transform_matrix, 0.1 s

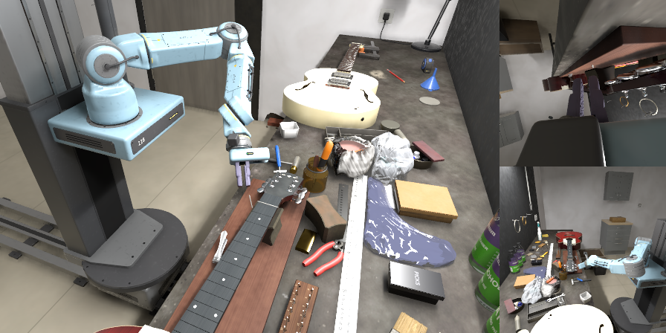R 532 -101 822, 38 -70 -60, 88 48 0, 9. Base. Camera 781 -721 1358, -28 76 -59, 93 36 2
matrix: -0.291 0.877 0.381 0.532 0.529 0.480 -0.700 -0.101 -0.797 -0.002 -0.603 0.822; gripper: 0.009
base: 0.000 0.000 0.000

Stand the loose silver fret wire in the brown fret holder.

matrix: -0.292 0.877 0.381 0.533 0.528 0.480 -0.700 -0.102 -0.797 -0.003 -0.604 0.821
